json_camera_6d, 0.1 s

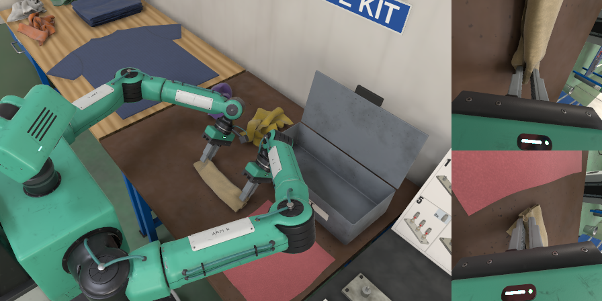R 62 150 1228, -48 83 30, -64 -8 -77, 8. L -70 29 1348, -47 83 31, -64 -8 -77, 15. Base. Camera 1012, -2 -70 -71
{"right": {"position": [0.062, 0.150, 1.228], "rotation": [0.608, 0.558, -0.565, -0.636, -0.084, -0.767], "gripper": 0.008}, "left": {"position": [-0.070, 0.029, 1.348], "rotation": [0.611, 0.558, -0.562, -0.637, -0.076, -0.767], "gripper": 0.015}, "base": [0.000, 0.000, 0.000]}

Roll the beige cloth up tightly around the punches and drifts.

{"right": {"position": [0.061, 0.149, 1.227], "rotation": [0.607, 0.558, -0.566, -0.637, -0.084, -0.766], "gripper": 0.016}, "left": {"position": [-0.070, 0.028, 1.345], "rotation": [0.610, 0.558, -0.562, -0.637, -0.075, -0.767], "gripper": 0.020}, "base": [0.000, 0.000, 0.000]}
